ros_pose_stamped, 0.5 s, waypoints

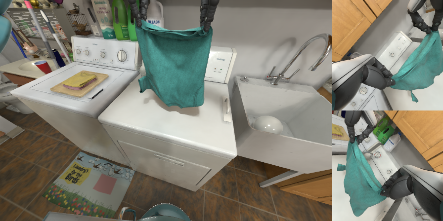R 542 -72 1302, 0 0 -100, 99 17 0, 0, tips 16 38 125, 21 51 126, 8 52 126. L 585 123 1302, 0 0 -100, -91 42 0, 0, tips 17 -37 125, 22 -52 126, 6 -43 123. Base. Camera 152 7 1356, 69 6 -72, 8 -100 0
right_pose: {position: {x: 0.5424, y: -0.0716, z: 1.3017}, orientation: {x: 0.645, y: 0.764, z: 0.000, w: 0.001}}
right_gripper: {position: 0.0000}
right_thumb: {thumb_x: 0.0159, thumb_y: 0.0380, thumb_z: 0.1254}
right_index: {index_x: 0.0211, index_y: 0.0513, index_z: 0.1259}
right_middle: {middle_x: 0.0077, middle_y: 0.0518, middle_z: 0.1257}
left_pose: {position: {x: 0.5850, y: 0.1226, z: 1.3025}, orientation: {x: -0.541, y: 0.841, z: 0.001, w: 0.001}}
left_gripper: {position: 0.0000}
left_thumb: {thumb_x: 0.0174, thumb_y: -0.0372, thumb_z: 0.1252}
left_index: {index_x: 0.0216, index_y: -0.0517, index_z: 0.1261}
left_middle: {middle_x: 0.0057, middle_y: -0.0428, middle_z: 0.1227}
base: {forward: 0.0000, left: 0.0000, turn_left: 0.000}

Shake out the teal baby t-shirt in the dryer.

right_pose: {position: {x: 0.5387, y: -0.0749, z: 1.3027}, orientation: {x: 0.645, y: 0.764, z: 0.000, w: 0.001}}
right_thumb: {thumb_x: 0.0193, thumb_y: 0.0754, thumb_z: 0.1065}
right_index: {index_x: 0.0187, index_y: 0.0269, index_z: 0.1130}
right_middle: {middle_x: 0.0050, middle_y: 0.0400, middle_z: 0.1190}
left_pose: {position: {x: 0.5803, y: 0.1192, z: 1.3025}, orientation: {x: -0.541, y: 0.841, z: 0.001, w: 0.001}}
left_thumb: {thumb_x: 0.0191, thumb_y: -0.0735, thumb_z: 0.1065}
left_index: {index_x: 0.0183, index_y: -0.0263, index_z: 0.1132}
left_middle: {middle_x: 0.0050, middle_y: -0.0367, middle_z: 0.1188}
